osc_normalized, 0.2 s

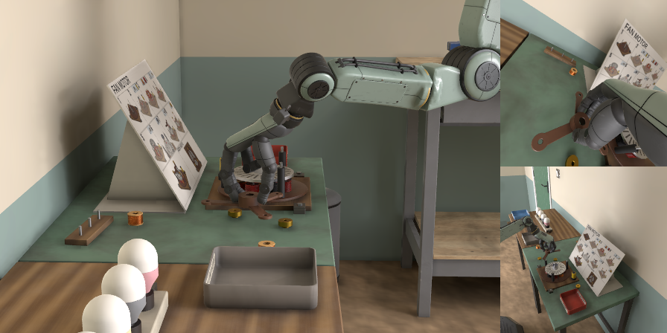R 589 123 68, 0 0 -100, 88 -47 0, 34, tips 20 28 149, 31 81 150, 8 81 150, -13 51 68. Base. Camera 529 1663 511, 4 -97 -25, -100 -4 -1

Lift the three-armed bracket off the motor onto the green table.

[-0.001, -0.001, -0.160, 0.000, 0.000, 0.000, 0.67, 0.000, 0.000, 0.000, 0.000, 0.000, 0.000, 0.000, 0.000, 0.000, 0.000, 0.000, 0.000, 0.000, 0.000, 0.000]
